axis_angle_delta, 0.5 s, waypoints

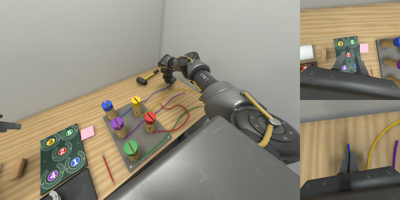R 634 -609 831, 9 -45 -89, -98 -21 0, 4. L 538 298 1088, 38 -13 -91, -31 -95 0, 33. Base. Camera 118 -43 1427, 56 -36 -74, -54 -84 0

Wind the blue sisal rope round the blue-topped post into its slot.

right position: -1.7 4.7 11.0; rotation: 0.01 0.01 1.00 12.7; gripper: 0.0
left position: 0.0 0.1 0.0; rotation: -0.81 0.17 -0.56 0.2
base: 0.0 0.0 0.1
